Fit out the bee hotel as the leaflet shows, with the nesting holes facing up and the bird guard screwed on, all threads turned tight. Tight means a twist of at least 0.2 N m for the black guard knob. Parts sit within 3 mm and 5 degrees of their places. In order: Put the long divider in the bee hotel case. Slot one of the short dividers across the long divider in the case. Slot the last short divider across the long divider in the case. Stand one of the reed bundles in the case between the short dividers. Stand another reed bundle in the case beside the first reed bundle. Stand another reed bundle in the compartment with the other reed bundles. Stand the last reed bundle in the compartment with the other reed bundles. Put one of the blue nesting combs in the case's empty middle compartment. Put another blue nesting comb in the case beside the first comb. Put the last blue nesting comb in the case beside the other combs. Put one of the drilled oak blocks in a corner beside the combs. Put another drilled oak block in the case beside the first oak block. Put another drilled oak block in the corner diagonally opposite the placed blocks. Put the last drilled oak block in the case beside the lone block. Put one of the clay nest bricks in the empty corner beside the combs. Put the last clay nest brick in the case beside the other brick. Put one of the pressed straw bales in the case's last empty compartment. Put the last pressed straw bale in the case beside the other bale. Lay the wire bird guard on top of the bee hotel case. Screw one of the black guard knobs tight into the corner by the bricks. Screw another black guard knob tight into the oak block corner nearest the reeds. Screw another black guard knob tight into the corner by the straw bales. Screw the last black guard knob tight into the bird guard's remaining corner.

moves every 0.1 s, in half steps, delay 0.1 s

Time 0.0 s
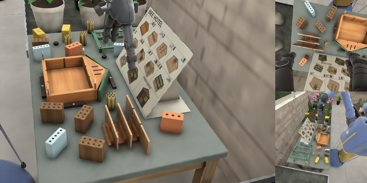C537 R492619463500600500458500591152t500408677i515590678m485590678e447501367

R498498501
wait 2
Re505500497
Re507498498
R496498501e509496496
Re511496497
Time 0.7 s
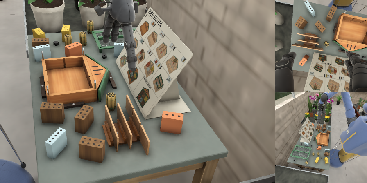C537 R492619463500600500458500591152t500408677i515590678m485590678e448500367

Re513492497
R498498501e513490497
Re513490497
Re515490498
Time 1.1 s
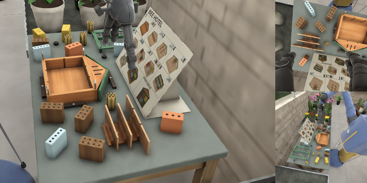C537 R492619463500600500458500591152t500408677i515590678m485590678e450497368

Re517486498
Re517484498
Re519484499
Re519484499
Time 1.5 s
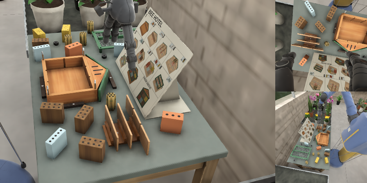C537 R492619463500600500458500591152t500408677i515590678m485590678e453493368

R498498499e519482499
Re520482501
Re520482501
Re520482501
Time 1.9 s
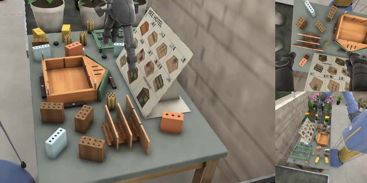C537 R492619463500600500458500591152t500408677i515590678m485590678e457488369

Re520482501
Re522482504
R498498501e522482504
Re522482504
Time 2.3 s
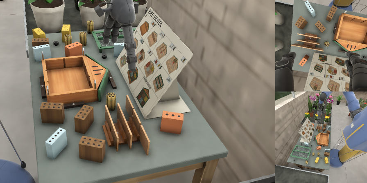C537 R492619463500600500458500591152t500408677i515590678m485590678e461483371

Re520482503
Re520482503
Re520484503
Re520484503
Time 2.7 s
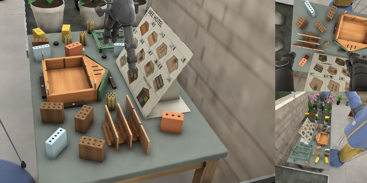C537 R492619463500600500458500591152t500408677i515590678m485590678e465477373

Re519484505
Re519484505
Re519486505
Re519486505
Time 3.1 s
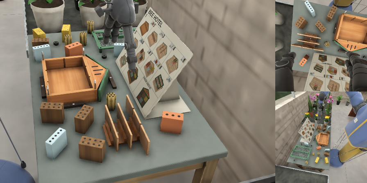C537 R492619463500600500458500591152t500408677i515590678m485590678e469472375

Re517486505
Re515490504
Re512492501
Re512494501
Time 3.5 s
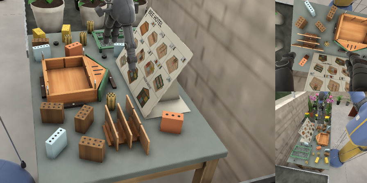C537 R492619463500600500458500591152t500408677i515590678m485590678e473468378

Re510494501
Re508496500
hold
Re504500499
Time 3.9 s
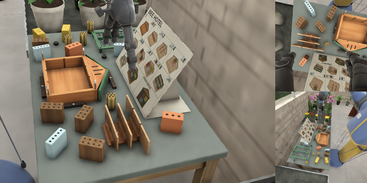C537 R492619463500600500458500591152t500408677i515590678m485590678e475466379

R498494501
Re504500499
hold
hold
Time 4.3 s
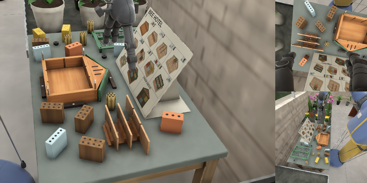C537 R492619463500600500458500591152t500408677i515590678m485590678e476465379

hold
hold
B500501500
B498507500
B496518501
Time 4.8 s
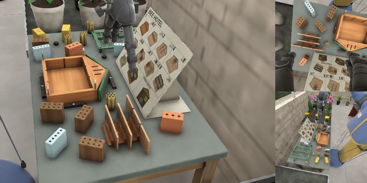C537 R492619463500600500458500591152t500408677i515590678m485590678e476465379

B493530502
B490541502
B488551503
B486557503
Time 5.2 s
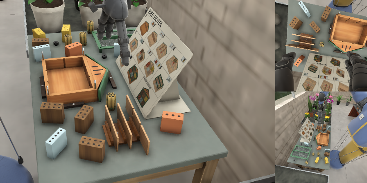C537 R485619473500600501458499591152t500408677i515590678m485590678e469464391

B485560503
B485563504
B485562504
B486558504
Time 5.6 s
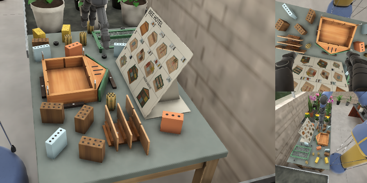C537 R468619496500600500457500590152t500408677i515590678m485590678e453465412

B487553503
B489545502
B492534502
B495522502
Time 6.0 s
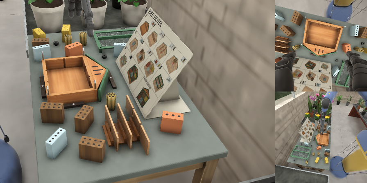C537 R453619515500600500456500590152t500408677i515590678m485590678e439465431

R501500496 B497511501
hold
hold
hold
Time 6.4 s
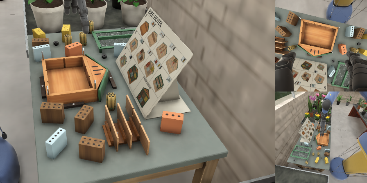C537 R449619520500600500456500590152t500408677i515590678m485590678e435465435

hold
R494494507 E499500
R495496503 E483498
E455496
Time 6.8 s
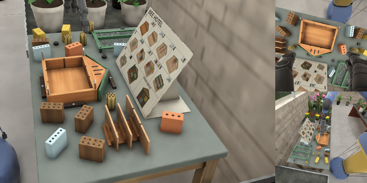C537 R449619520500600500456500590152t500408677i515590678m485590678e435465436

E424493
E404491
E406491
E431493
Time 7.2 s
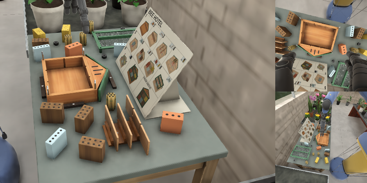C537 R449619520500600500456500590152t500408677i515590678m485590678e435465436

hold
hold
hold
hold
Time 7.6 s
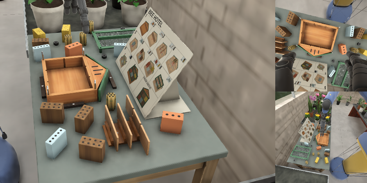C537 R449619520500600500456500590152t500408677i515590678m485590678e435465436

hold
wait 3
R498496500
R500496498
R499496496500502500500
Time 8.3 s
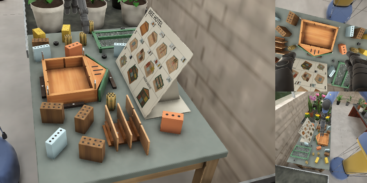C537 R450619520500600500456500590152t500408677i515590678m485590678e435465436

R501494496500502498500
R503494495500502498500
R503492493500502498500
R504492491500502498500
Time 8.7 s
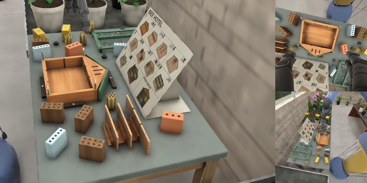C537 R451618519501600500457500590152t500408677i515590678m485590678e435465435

R506490490498504498500e497498495
R506490489498504498500e495494497
R507490486500504498500e492494491
R509490484500504498500
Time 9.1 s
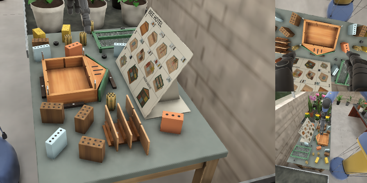C537 R452617516502600500459501591152t500408677i515590678m485590678e433463434

R511488483499506496500
R510488481497506497500
R512488481497506497500e491494488
R512486481499506496500e487490486
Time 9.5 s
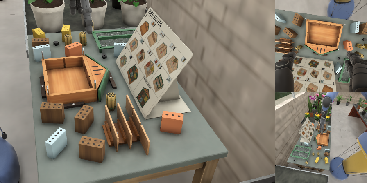C537 R455615512504600499463503593152t500408677i515590678m485590678e431462431

R514484479499506496500
R513484475498508498500
R515484474497508497500
R513484475499508496500e486494483
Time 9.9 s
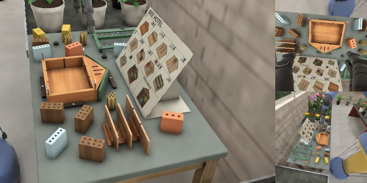C537 R459613507505600498468504595152t500408677i515590678m485590678e428460427

R513482473499508496500e484490483
R514480470497508497500e486494481
R516482468497510497500e485496479
R516482468499510496500e483494479
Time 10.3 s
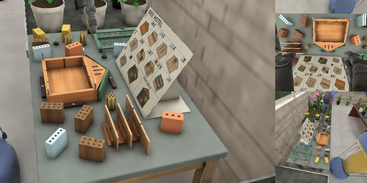C537 R463609500508600497474505596152t500408677i515590678m485590678e425458423

R515480466499510496500e481494478
R515480464497510495500e483496477
R512480463497510495500e481496478
R514480462499510496500e480494476
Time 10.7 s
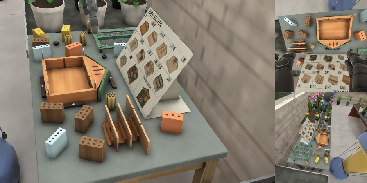C537 R467606493510599495482507598152t500408677i515590678m485590678e420456418

R514480462499512496500e480496476
R512478461499512496500e480498476
R512480459499512496500e478498474
R512480459499512496500e478498474
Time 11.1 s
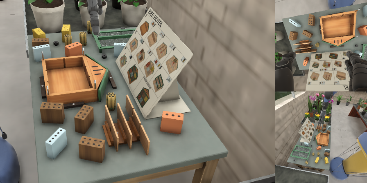C537 R470602484512599494490507599152t500408677i515590678m485590678e415454413

R509480455499514496500e476500474
R509478455499514496500e476502473
R509480455499514496500e478502472
R509482455499514496500e478502472
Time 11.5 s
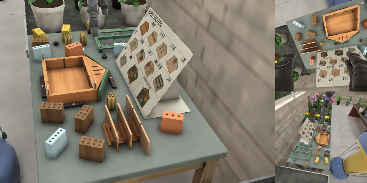C537 R473599474514599493500507600152t500408677i515590678m485590678e409453407

R506482454499514496500e476504473
R506482454499514496500e475506471
R504484454499514496500e475508471
R502484454502514498500e475508471
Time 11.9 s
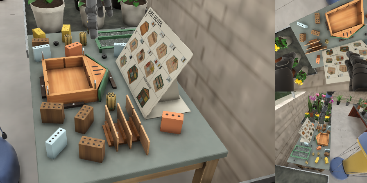C537 R476596464516598492511506599152t500408677i515590678m485590678e403453400

R500486455502514498500e473508471
R500486455502514498500e475510471
R500488453502514498500e475514471
R500488453502516498500
